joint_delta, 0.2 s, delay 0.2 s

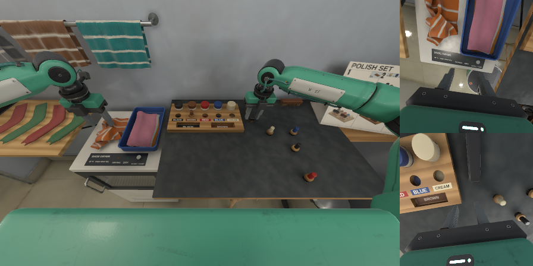R joints 90 49 -91 105 -91 89 -124, 574 -243 949, 0 0 -100, 0 -100 0, 38. L joints 112 73 -107 119 97 -91 45, 477 382 1009, 0 0 -100, 0 -100 0, 58. Torso joints 608. Base. Head 0 52. Camera 130 1 1392, 61 0 -79, 0 -100 0

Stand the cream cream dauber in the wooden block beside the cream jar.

R493580504525496501445500 B500500500
